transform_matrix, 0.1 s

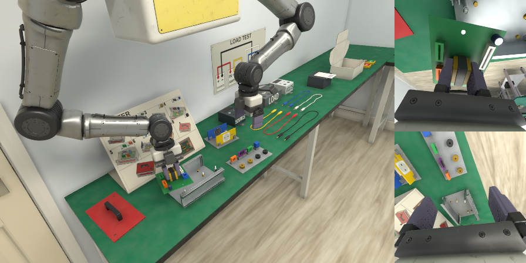R -49 -227 232, 0 0 -100, -96 27 0, 94. L 35 90 135, -16 3 -99, -35 -93 3, 28. Base. Camera -550 444 694, 66 -55 -52, -68 -72 -10
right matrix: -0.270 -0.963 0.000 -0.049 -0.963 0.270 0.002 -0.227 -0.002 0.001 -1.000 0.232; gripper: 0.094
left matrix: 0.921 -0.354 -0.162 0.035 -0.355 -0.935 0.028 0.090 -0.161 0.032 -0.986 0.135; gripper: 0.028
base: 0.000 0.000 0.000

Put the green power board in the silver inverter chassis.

left matrix: 0.815 -0.576 -0.056 0.037 -0.576 -0.817 0.025 0.071 -0.060 0.012 -0.998 0.136; gripper: 0.000
